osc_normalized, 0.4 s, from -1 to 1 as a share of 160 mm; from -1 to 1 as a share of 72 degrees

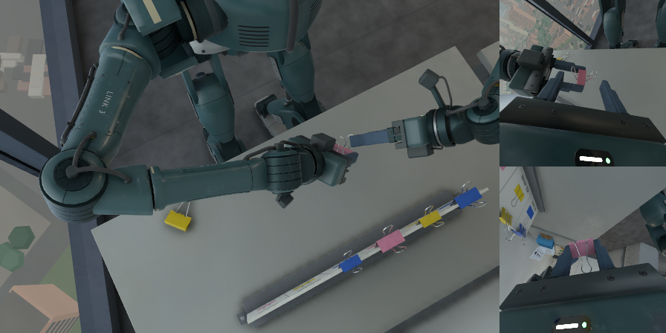R 376 -1 185, -1 71 -71, -82 -41 -40, 40. L 380 42 223, -40 -65 -65, 0 71 -71, 68. Base. Camera 495 -271 1003, -21 12 -97, 47 88 1

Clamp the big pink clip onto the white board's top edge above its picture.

[0.005, -0.002, 0.000, -0.005, 0.293, -0.294, 0.98, -0.039, -0.112, -0.125, -0.001, 0.001, -0.002, -0.15, 0.000, 0.000, 0.000]
